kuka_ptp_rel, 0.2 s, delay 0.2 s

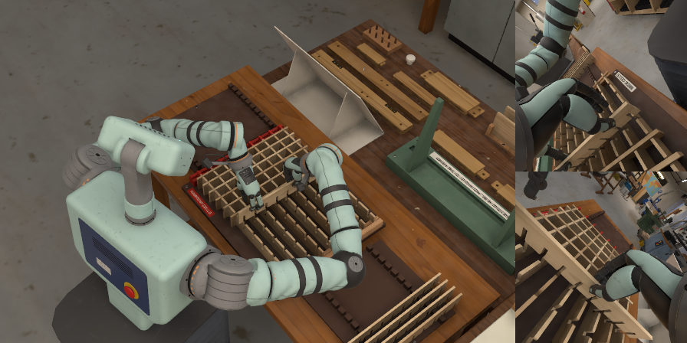R joints 62 44 -42 97 112 -87 2, 495 -74 105, -3 1 -100, 19 98 0, 2, tips 13 31 104, 18 46 105, 4 45 105. L joints 64 26 -43 115 111 -101 18, 346 -45 132, 0 0 -100, 20 98 0, 20, tips 12 -23 105, 18 -56 106, 3 -56 106. Torso joints 250. Base. Camera -418 -753 1585, 46 41 -78, 66 -75 0

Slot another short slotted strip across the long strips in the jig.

R: PTP_REL {A1 -0.30, A2 0.15, A3 0.26, A4 0.41, A5 -0.47, A6 0.28, A7 -0.56}
R: GRIP(0.0)
L: PTP_REL {A1 -2.10, A2 -0.42, A3 -0.74, A4 -0.16, A5 -2.17, A6 0.63, A7 -1.60}
